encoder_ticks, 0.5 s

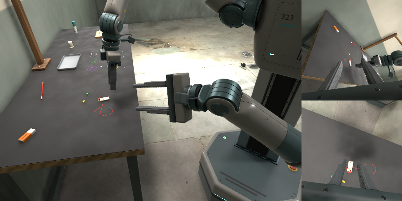R joints -22 129 -19 111 -70 36 50, 462 -600 77, 10 -10 -99, 55 83 -2, 36. L joints 52 -5 -53 92 -117 52 53, 572 -338 178, 10 -94 -32, -33 -33 88, 60. Torso joints 589. Camera 944 13 544, -62 -51 -60, -61 79 -4
1801,3521,1837,3314,1253,2462,2617,36,2645,1994,1446,3092,711,2645,2655,60,589

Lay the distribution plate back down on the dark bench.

1897,3597,1756,3463,964,2377,2922,36,2646,1993,1445,3090,710,2645,2656,60,589
